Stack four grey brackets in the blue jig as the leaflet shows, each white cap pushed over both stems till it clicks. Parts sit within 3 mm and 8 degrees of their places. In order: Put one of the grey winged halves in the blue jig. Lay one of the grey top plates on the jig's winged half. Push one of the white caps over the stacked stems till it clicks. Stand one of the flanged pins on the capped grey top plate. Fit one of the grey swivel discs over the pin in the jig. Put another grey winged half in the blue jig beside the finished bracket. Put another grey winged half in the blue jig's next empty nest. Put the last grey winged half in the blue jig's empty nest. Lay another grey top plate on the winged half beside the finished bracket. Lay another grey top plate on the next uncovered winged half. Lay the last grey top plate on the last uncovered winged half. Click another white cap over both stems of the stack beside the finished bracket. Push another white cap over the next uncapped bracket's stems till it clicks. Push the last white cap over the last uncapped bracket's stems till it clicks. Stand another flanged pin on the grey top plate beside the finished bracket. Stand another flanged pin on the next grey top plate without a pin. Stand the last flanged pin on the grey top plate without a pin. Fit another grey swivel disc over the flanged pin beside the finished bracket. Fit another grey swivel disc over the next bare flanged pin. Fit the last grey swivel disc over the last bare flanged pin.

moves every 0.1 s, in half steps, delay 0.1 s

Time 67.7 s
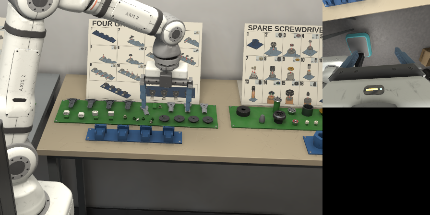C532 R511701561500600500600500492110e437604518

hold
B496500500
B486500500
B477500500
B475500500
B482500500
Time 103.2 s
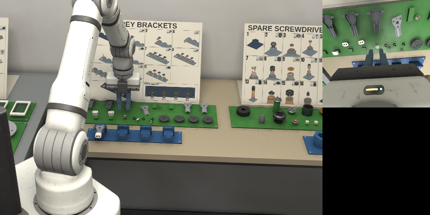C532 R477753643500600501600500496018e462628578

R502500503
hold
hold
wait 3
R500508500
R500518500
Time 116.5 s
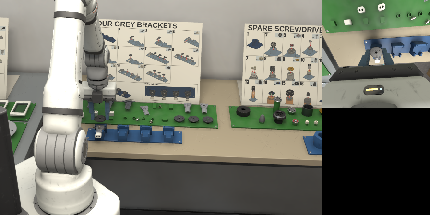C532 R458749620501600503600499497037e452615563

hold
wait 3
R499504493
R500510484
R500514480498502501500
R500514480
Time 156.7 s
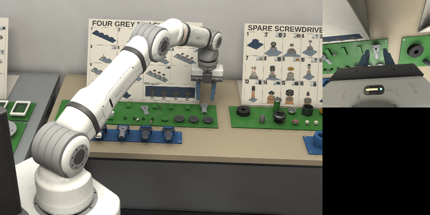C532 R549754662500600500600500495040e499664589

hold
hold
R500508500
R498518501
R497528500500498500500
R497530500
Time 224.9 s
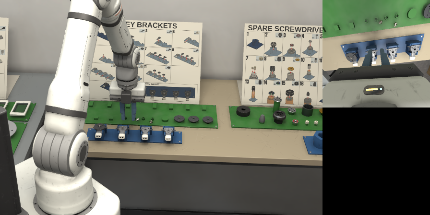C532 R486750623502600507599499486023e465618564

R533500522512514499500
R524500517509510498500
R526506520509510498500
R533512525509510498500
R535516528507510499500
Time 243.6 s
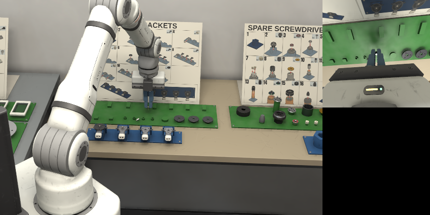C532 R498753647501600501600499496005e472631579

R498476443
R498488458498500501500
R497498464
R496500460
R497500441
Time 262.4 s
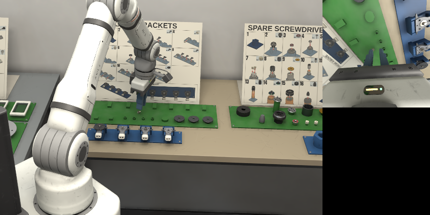C532 R492754646489599512448504415018e473630577

R502502496506560518500
R502502499506540511500
R502500499504522505500
R500500500501512504500
R500500500
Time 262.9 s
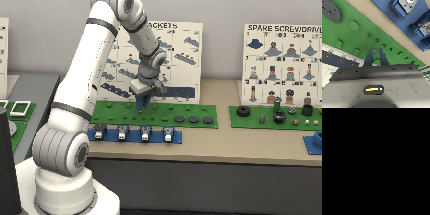C532 R492754646485597521421501439018e475629575

hold
hold
hold
hold
R497500500500512500500
R494498499500526500500
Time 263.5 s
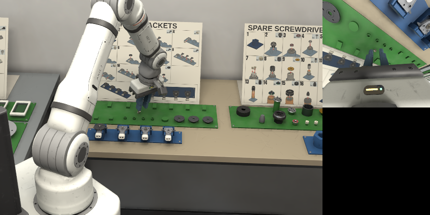C532 R492754646485596521419500442018e475629575

R493498498500542500500
R493500498502552499500
R494500499502544499500
R494500499500528500500
R499500498500516500500
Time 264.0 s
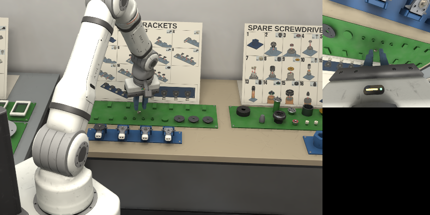C532 R491754645494596526403501474018e471626574

R500498500500508500500
R500498500
hold
hold
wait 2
R501498502499490498500
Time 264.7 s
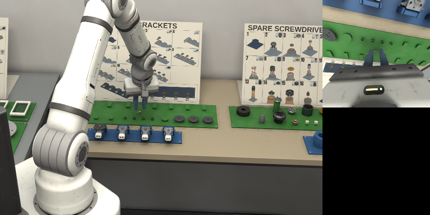C532 R491754645495596526403501478018e471626574

R504496505497476500500
R506492508496454498500
R510492510495438497500
R509494508495436497500
R506498508496438498500
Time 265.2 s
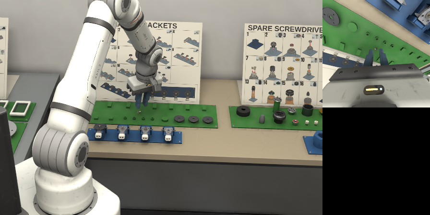C532 R493752647487597518420501440018e473629576

R505500506498430501500
R506502508500422503500
R509504511501428504500
R507508509504442505500
R505506506504460505500
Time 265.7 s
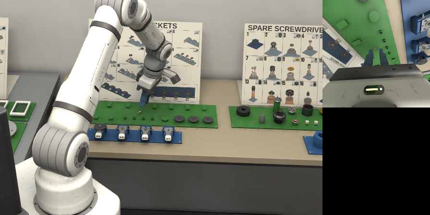C532 R494753650477597507471500404018e478636581

R504502505501476502500
R501502502500488500500
R501502502500494500500
hold
hold
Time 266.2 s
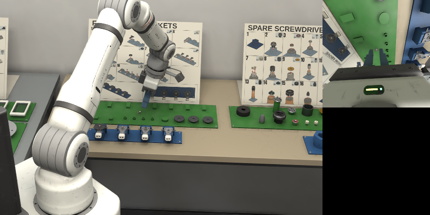C532 R495754650475597505483501401018e479638582

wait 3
R497508500
R494520499
R493530501
R491534502
R493528501
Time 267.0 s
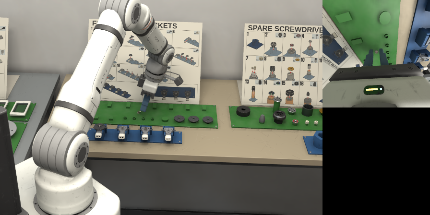C532 R494760651475597505483501401018e479640584

R496518501
hold
R500502500
R500500500500500500482
hold
hold
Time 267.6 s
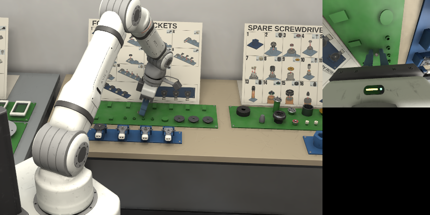C532 R493762651475597505483501401018e479642585

hold
hold
hold
hold
hold
R499488498
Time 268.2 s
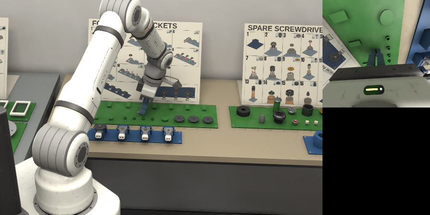C532 R493762651475597505483501401005e479642585

R499478498502496499500
R498480501509480495500
R498488501520460490500
R500492503529438482500
R498494504535422477500
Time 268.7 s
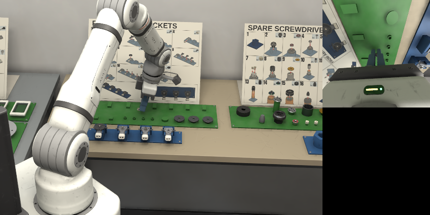C532 R493758651480597511511514402005e477637582

R497496505538416477500
R497496505538416477500
R498496504535420477500
R497496505534426478500
R497496505532428480500
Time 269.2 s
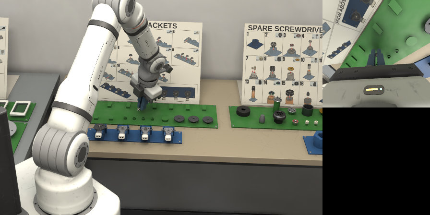C532 R492757652485594531577531444005e475632578

R495496504532428480500
R494496502532428480500
R492496503534426481500
R492496503535424480500
R494496502537422479500
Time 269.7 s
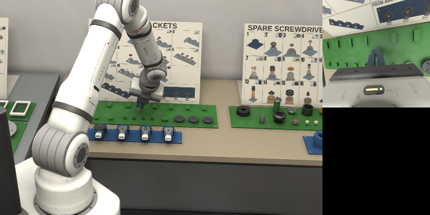C532 R491756653475586546597521513005e479632576

R491498502537420476500
R493502501531432481500
R493510501520456487500
R494516499511478494500
R496514498
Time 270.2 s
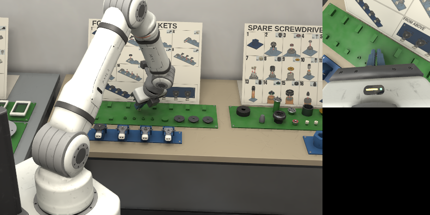C532 R488759653463579549579499561005e483635578

R500508500
R502504499
hold
hold
R499500498500500500510
hold
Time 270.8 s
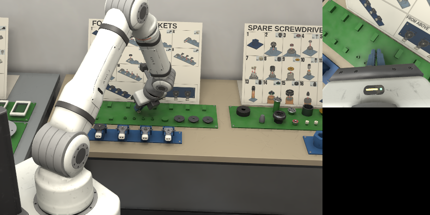C532 R489759653463579549579499561005e484636578

hold
hold
hold
hold
R500490500
R500480500500500500503
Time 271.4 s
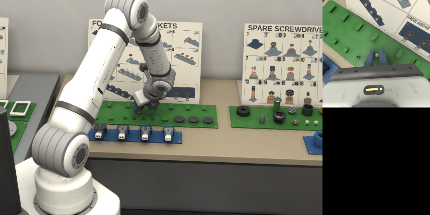C532 R489759653463579549579499561015e484636578

R500472503499502498500
R500472503495506497500
R501482502481520495500
R503494500467536493500
R503500500463542491500
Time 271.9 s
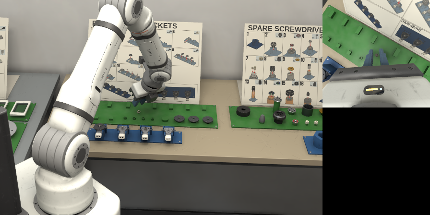C532 R489754654472586543587504549018e478631576

R504500499464542490500
R506498498466542489500
R503498498464542490500
R503500498461544490500
R505500496460546488500
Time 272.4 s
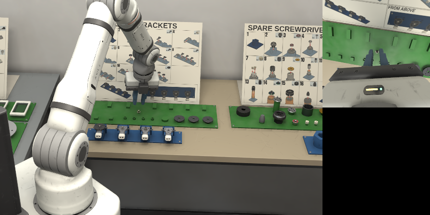C532 R490754653492598519599506511018e471631579

R505500496469540489500
R502500496478528492500
R502498496486516496500
hold
R500500500497502500500
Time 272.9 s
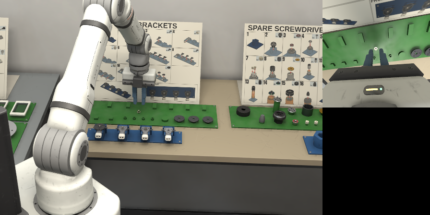C532 R490754653500600501599500488018e468635584

hold
hold
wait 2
R498508501500494500500
R497516502500488500500
R497526502500488500500
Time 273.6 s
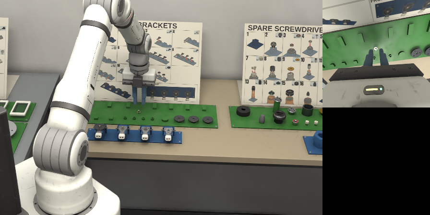C532 R490755653501600500600500491018e468636585

R497532502500492500500
R498528501500496500500
R500516500
R500506500
R500502500
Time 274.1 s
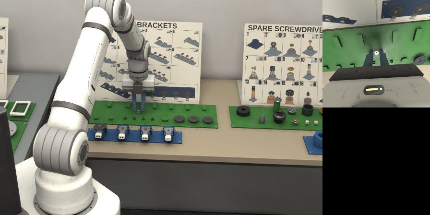C532 R490761653501600501600499496018e469639587

hold
R499500498500500500482
hold
R500500500
hold
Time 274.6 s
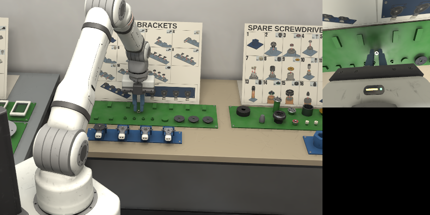C532 R490761653501600501600499496005e469639587

hold
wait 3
R500488500
R502476496
R509462488
R516454475
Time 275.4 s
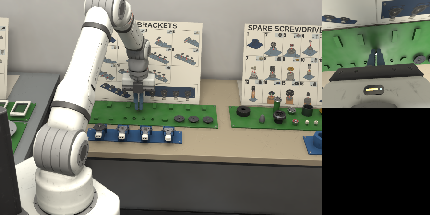C532 R490757652501600501600499496005e469636585

R531452455
R540460441
R538474445
R529488456
R521496468
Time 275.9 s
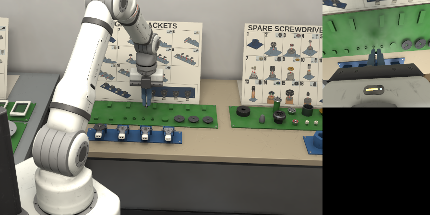C532 R499748640500600501600500496005e472627575

R519498472
R526500462
R536500446
R547502430
R550504425
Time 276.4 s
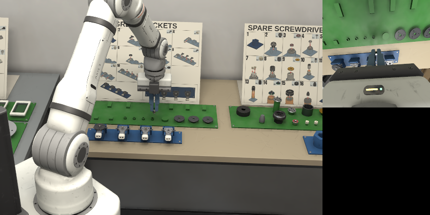C532 R506748629500600501600500496005e476624568

R543504435
R533504451
R522502470
R512502483
R507500492
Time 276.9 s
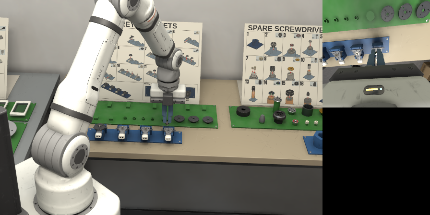C532 R515749616500600501600500496005e480622563

hold
hold
R500500500
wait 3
R499508498
R499516498
R500518500
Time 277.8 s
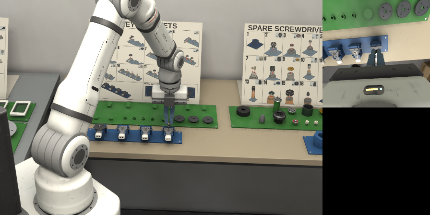C532 R515750615501600501600499496005e480622563

R500514500
R500514500
R500512500
R500508500
hold
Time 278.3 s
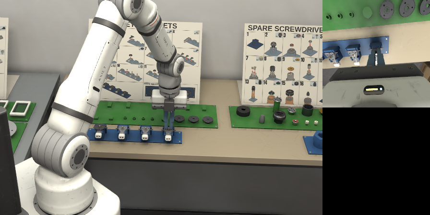C532 R516754615501600500600499496005e481624565

hold
R500500500500500500510
R500500500500500500509
hold
hold
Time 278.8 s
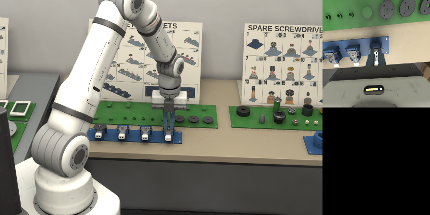C532 R516754615501600501600499496014e481624565

hold
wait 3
R500488500
R500478500500500500536
R501472504500496500500
R503474510500490500500
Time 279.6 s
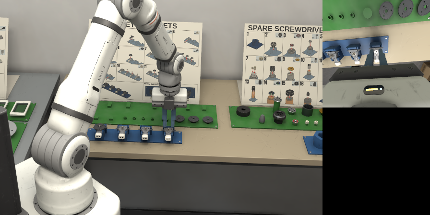C532 R516751616501600501600499497014e480622563

R508484519500472500500
R512498531500452500500
R515506539500436500500
R517508540500430500500
R511504530500440500500
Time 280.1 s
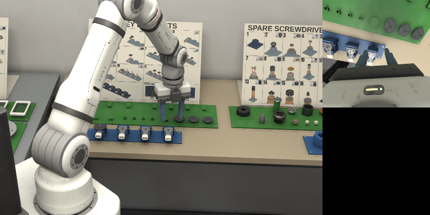C532 R519750624500600501591499541050e482626567

R507502522500452500500
R509498524502444499500
R512500529500428500500
R514506537500416500500
R518512545502412499500
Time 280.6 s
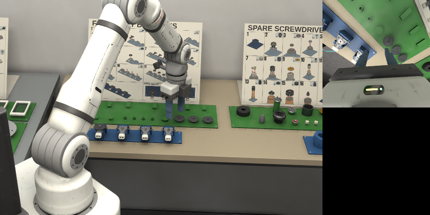C532 R522750631500600501552499585050e484630572

R516516543502424499500
R514514537500440500500
R510510525500462500500
R507506515502478499500
R503502508502490499500
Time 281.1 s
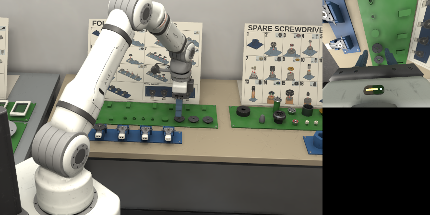C532 R525754640500600501505499600050e486637577

R502500503500496500500
hold
R500500500
hold
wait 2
R499508498500502500500
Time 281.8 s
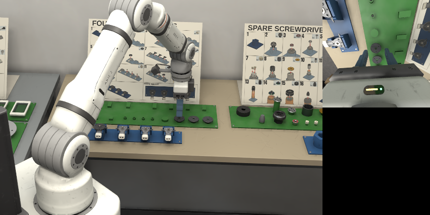C532 R525754640500600501504499600050e486637577

R499518498500504500500
R500528500500506500500
R500530500
R499526498
R499516498
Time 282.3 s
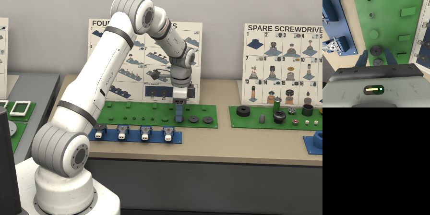C532 R525760640500600501508499600050e488640580

R500506500
R500502500
hold
R500500500500500500483
hold
hold
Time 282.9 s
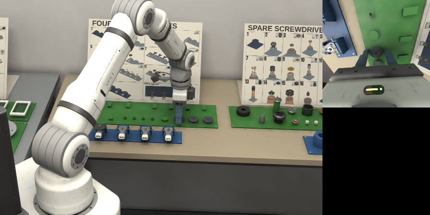C532 R525761640500600501508499600049e488641580

hold
hold
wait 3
R499488498
R499478498
R495466497500504500500
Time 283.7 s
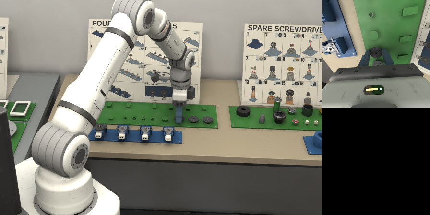C532 R525760640500600501508499600037e487639579

R488462494500508500500
R473462488500520500500
R457468481500532500500
R450474478500538500500
R450480478501538502500
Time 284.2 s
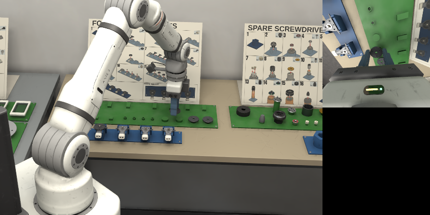C532 R518751637500600501525499597037e481631574

R450486478501546502500
R446490477501556502500
R439494474500566503500
R434498471500574503500
R442500475500566500500
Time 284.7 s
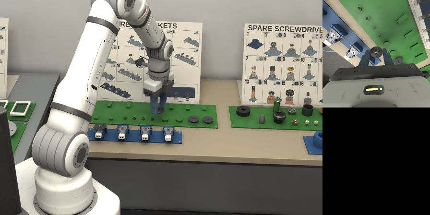C532 R503748631500600502569498572037e473623569

R455500479500550500500
R469500486500534503500
R477500490500526503500
R472500487501532502500
R461502483500542500500
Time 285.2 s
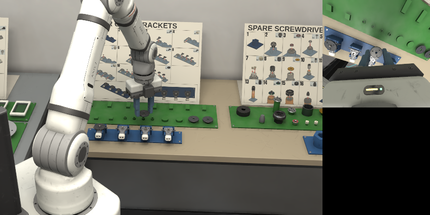C532 R493748627500600502592499540037e468620566

R453502479500544500500
R449504477501540502500
R451504477501536502500
R458504482501530502500
R471504490500522503500
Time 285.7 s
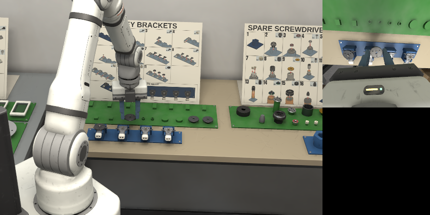C532 R480749621501600503600499502037e462617564

R484502492498512501500
R493500495500506500500
R496498498
hold
R500500500
